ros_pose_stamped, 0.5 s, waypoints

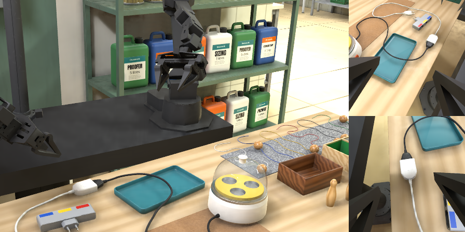R 332 -60 953, -3 67 -74, 98 18 12, 66. L 278 294 1042, 46 -62 -63, -87 -46 -18, 66. Camera 1354 -330 1466, -80 47 -38, 50 87 3
right_pose: {position: {x: 0.3315, y: -0.0596, z: 0.9525}, orientation: {x: -0.581, y: -0.730, z: -0.271, w: 0.235}}
right_gripper: {position: 0.0660}
left_pose: {position: {x: 0.2778, y: 0.2942, z: 1.0423}, orientation: {x: 0.752, y: -0.500, z: 0.404, w: 0.147}}
left_gripper: {position: 0.0660}

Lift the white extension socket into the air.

right_pose: {position: {x: 0.3374, y: 0.0171, z: 0.8890}, orientation: {x: -0.623, y: -0.742, z: -0.165, w: 0.186}}
left_pose: {position: {x: 0.2533, y: 0.2339, z: 1.0273}, orientation: {x: 0.636, y: -0.554, z: 0.526, w: 0.106}}
